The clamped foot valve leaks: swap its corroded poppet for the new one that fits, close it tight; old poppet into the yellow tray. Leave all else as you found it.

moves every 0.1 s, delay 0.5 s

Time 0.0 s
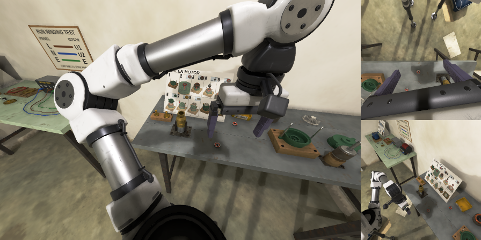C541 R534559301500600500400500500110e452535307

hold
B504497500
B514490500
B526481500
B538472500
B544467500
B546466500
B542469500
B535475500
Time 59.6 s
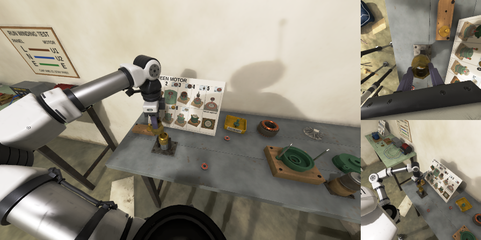C541 R477591345499600500496500600038e422545273

R500502500
R499501500500500500500
hold
hold
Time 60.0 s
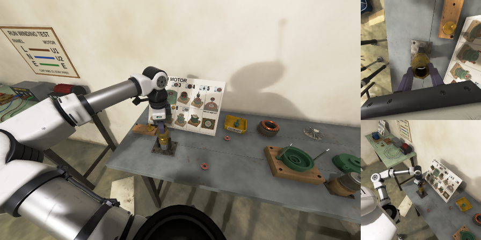C541 R480599345500600500488500599038e422548277

R500501500500524500500
R501501501499548500500
R501501500499559500500
R501501500499561500500e495526510
R500501500499562500500e497518507
R500501499499562500500e499506502
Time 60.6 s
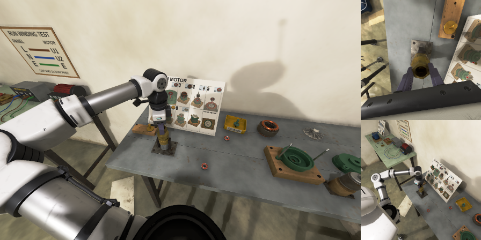C541 R480600345500600500491500600038e422548277

R500501499499561500500e500500500
R500501499499561501500e500499500
R500501499499562501500e500503502
R499501499499562501500e500499500
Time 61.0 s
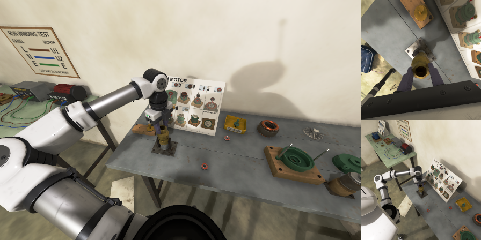C541 R480600346500600500561500579038e420557280

R499501499499561501500e500500500
R499500499499561501500e501495499
R498500499499562501500e500499500
R498500499500562501500e501496499
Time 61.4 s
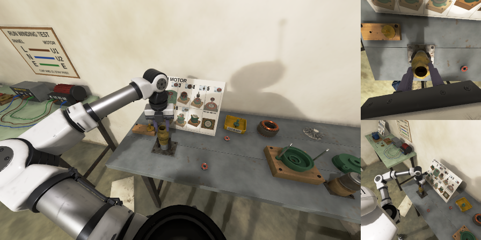C541 R481601346501600501600499491038e420558281

R498500500500561501500
R498500500500561501500e501498500
R498500500500561501500e500499500
R498500501500561501500e501494499
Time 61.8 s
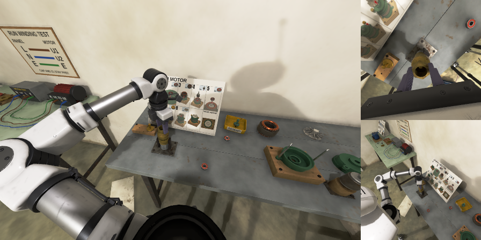C541 R481600346501600500564500423038e420558281

R498500501500561501500e500499500
R498500501500561501500e500499500
R498500501500561501500e500500500
R498500502500562501500e500501501
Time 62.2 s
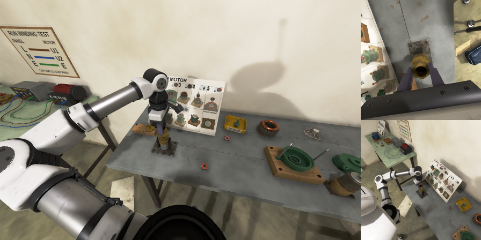C541 R481600345501600500469500405038e420559281

R499500502500562501500e500499500
R499501502501557501513
R499501502501536500500
R500501502500514500500
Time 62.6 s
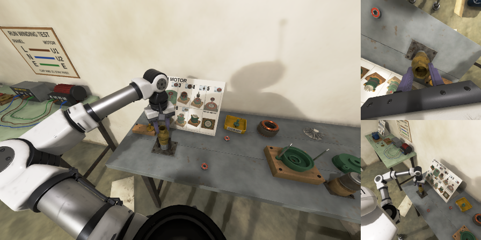C541 R481601345501600499411500455038e420559281

hold
hold
hold
R500500500501496500500
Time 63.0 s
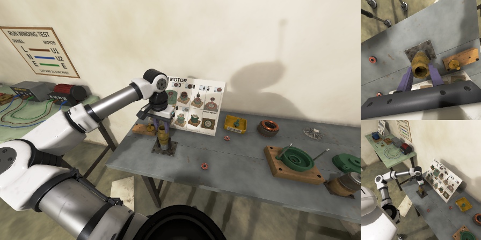C541 R481601345500600500408500539038e420560281

R500499500501476500500e501488495
R500499500500454500500
R500499499500442500500
R499500500500440500500
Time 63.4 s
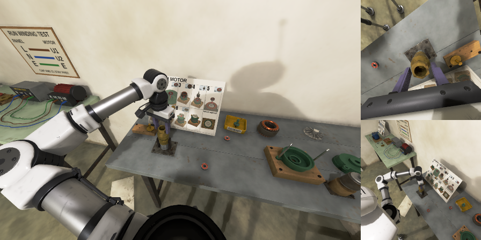C541 R481601346500600500414501551051e420561282

R499500500500440500500e506475491
R500500500500440500500e503488496
R500500500501440500500
R500500500501441500500e499502500
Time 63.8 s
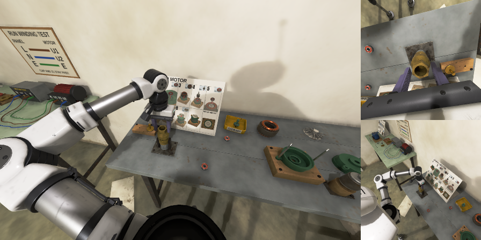C541 R481601346500600500400500509051e420557281

R500499500500441500500e499502500
R500500500500440499500e499505502
R500500500501440500500e500498499
R500500500501440500500e499502500
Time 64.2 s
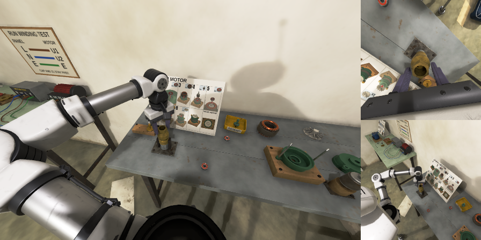C541 R480601345500600500422499437051e422549278

R500500500500440500500e501497499
R500500500500440500500e500501500
R500500500500440500500e499502500
R500500500501441500500e499502500
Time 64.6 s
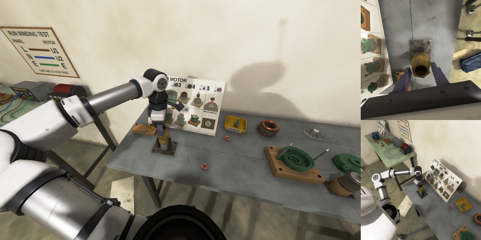C541 R480601345500600500509500400051e422549278

R500500500501441500500e500500500
R500500500500440500500e500499500
R500500500500440500500e501498500
R500500500500440500500e501498500
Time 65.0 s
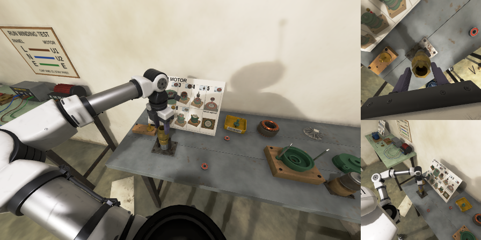C541 R480601345500600500576500435051e422549277

R500500500501440500500e499504501
R500500500501440500500e500500500
R500500500500441500500e500501501
R500500500500445500460e501498500
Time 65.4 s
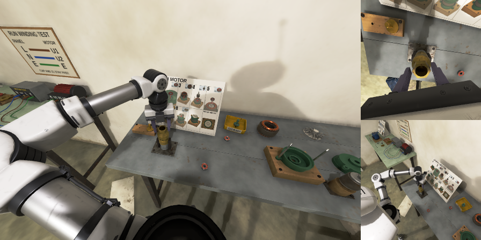C541 R480601345500600500599500516051e422549278

R500500500500464500460
R500500500500486500460
hold
R500500500500500500460
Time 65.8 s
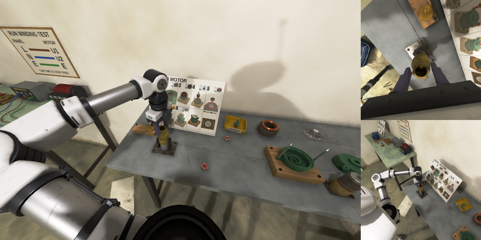C541 R480601345500600500551500586051e422549277

R500500500500500500462
hold
hold
R500500500500518500500
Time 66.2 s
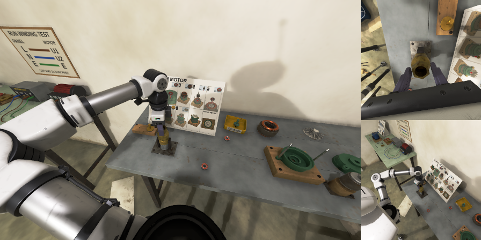C541 R480601346500600500500500600041e422548277

R500500500500537500500
R500500500500550500500e495522508
R500500500500557500500
R500500500500561500500
R500500500499561500500e500505503
R500500500499561500500
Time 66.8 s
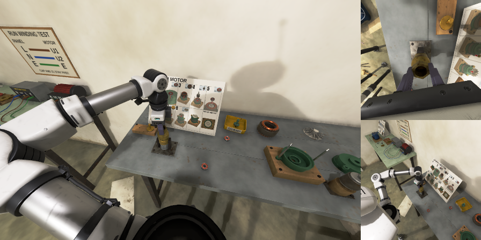C541 R480601345500600500502500600038e422549277

R500500500499561501500e501498501
R499500499499562501500e500501501
R499500499499561501500e501495499
R499500500499561501500e500500501
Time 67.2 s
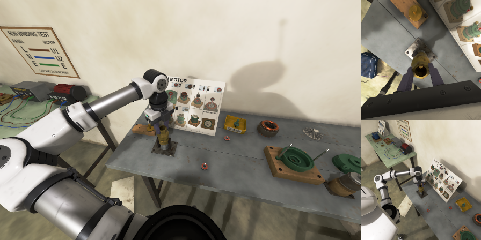C541 R480601345500600500578500563038e420558281

R499500500499561501500e500498500
R499500500500562501500e500500500
R499500500500562501500e501496499
R498500500500561501500e501498500
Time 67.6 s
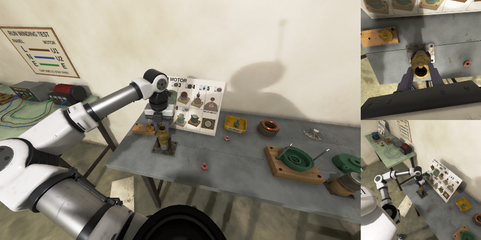C541 R481601346501600500598500479038e420559281

R498500500500561501500e501501502
R498500500500561501500e501499501
R498500501500561501500e501499501
R498500501500561501500e501497500
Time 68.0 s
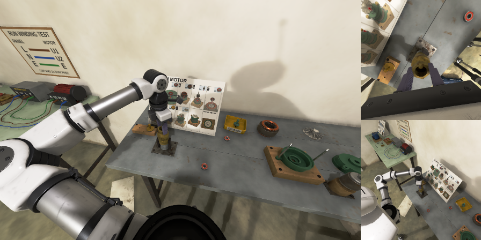C541 R481601345501600500544500410038e420559281

R499500501500562501500e500503502
R499500501500562501500e500498500
R499500501500561501500e500501501
R499500501500561501500
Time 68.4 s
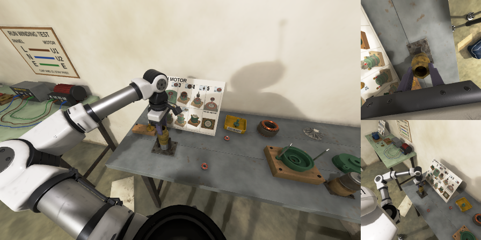C541 R481601345501600500458500409038e420559281

R499500501500557501513
R499500501500537501500
hold
R500500501
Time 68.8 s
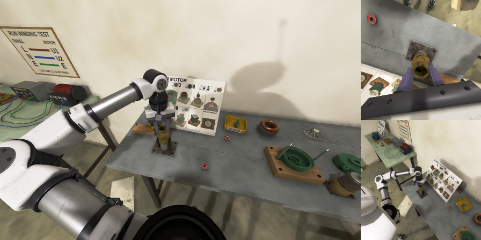C541 R481601345501600500403501477038e420559281

R500500501500500500500
hold
R500500500500496500500
R500500500500476501500
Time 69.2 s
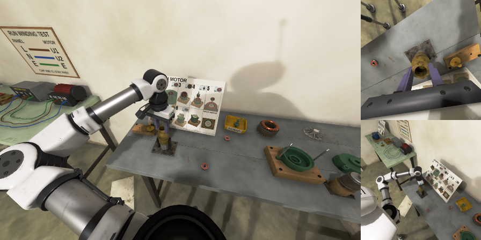C541 R480601345500600500413501549038e420564283

R500500500500454500500
R500500500501442500500e502477491
R500500500501440500500
R500500500500440500500
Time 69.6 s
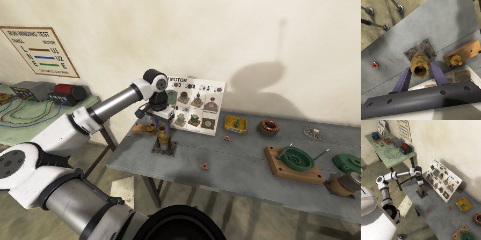C541 R480601346500600500414501551051e420564283

R500500500500440500500
R500500500501440500500
R500500500501441500500e501492496
R500500500501441499500e500498498
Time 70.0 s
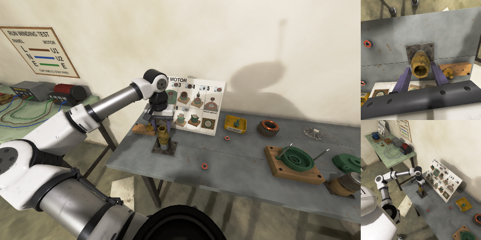C541 R480601346500600500400500509051e420559281

R500500500500440499500e499502500
R500500499500440500500e500502501
R500500500500440500500e500502501
R500500500501440500500e500500500
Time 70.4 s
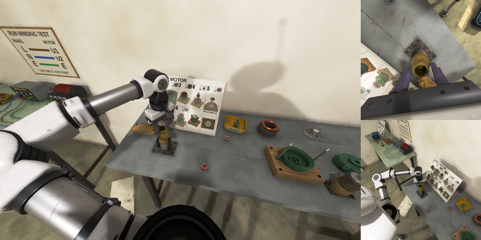C541 R480601346499600500438500422051e422549278

R500499500501441500500e500499499
R500500500500441500500e500499500
R500500500500440500500e500500500
R500500500500440500500e500500500
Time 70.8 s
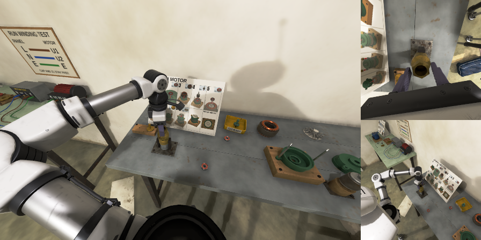C541 R480601345500600500509500400051e422550278

R500500500501440500500e500499499
R500500500501440500500e500502501
R500500500500440500500e500499499
R500500500500441500500e500501501
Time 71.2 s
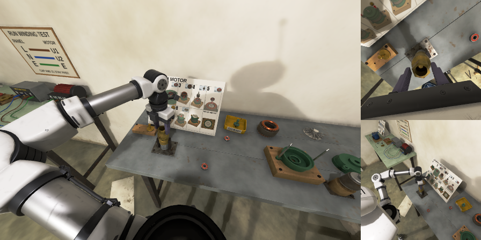C541 R481601345500600500582500442051e422549278

R500500500500441500500e501497499
R500500500500440500500e500500500
R500500500500444500460e500500500
R500500500500464500460
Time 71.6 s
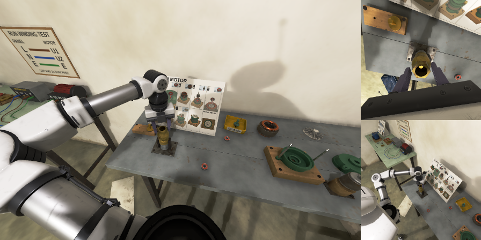C541 R480601345500600500593500536051e422549278

R500500500500486501460
hold
hold
R499500500500501500462
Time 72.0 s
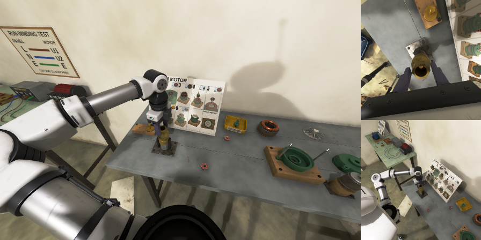C541 R480601345500600500532500595051e422549277

hold
hold
R500500500500517500500
R500501500500535500500
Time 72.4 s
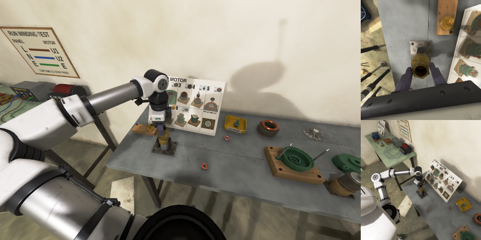C541 R481601345500600500501500600038e422548277

R500501500500549500500
R500501500500557500500e495525508
R500501500499561500500
R500501500499561500500e498510503
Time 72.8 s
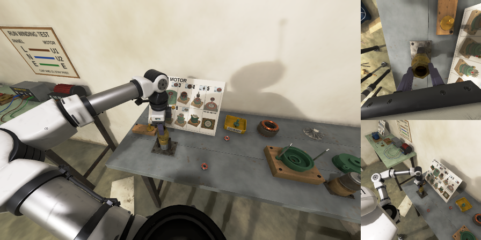C541 R480601345500600500501500600038e422548277

R500501500499561500500e500503502
R499501500499561500500e500500500
R499501500499562500500e500501501
R499501500499562501500e501497500
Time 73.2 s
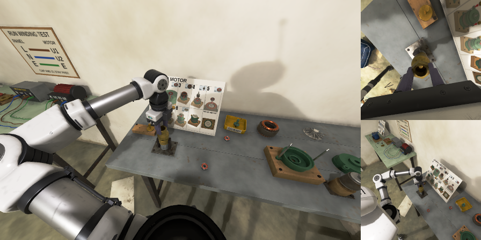C541 R481601345500600500552500585038e421555280

R499501500499561501500e501499501
R499501500499561501500e501502503
R499501500499561501500e501499502
R499501500499562501500e501498501
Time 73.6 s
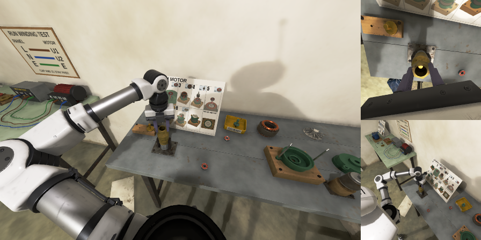C541 R481601346500600501600500501038e420559281

R499501500499562501500e501497500
R499501500500561501500
R499501500500561501500e501498501
R499501501500561501500e501498501
